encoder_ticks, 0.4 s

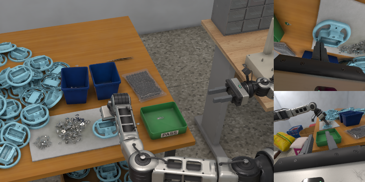R joints 63 24 -68 83 -34 37 -80, 489 103 134, 0 100 0, 100 0 0, 38. L joints 83 71 -81 77 83 -62 7, 560 485 46, 50 0 -87, 0 100 0, 1. Torso joints 217. Camera -650 806 1304, 71 -24 -66, -30 -95 3
2766,2317,1270,2995,1663,2467,1138,38,2988,2851,1130,2924,2996,1344,2131,1,217

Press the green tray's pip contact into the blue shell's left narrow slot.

2765,2317,1270,2993,1663,2468,1137,38,3000,2818,1128,2878,3004,1295,2112,0,217
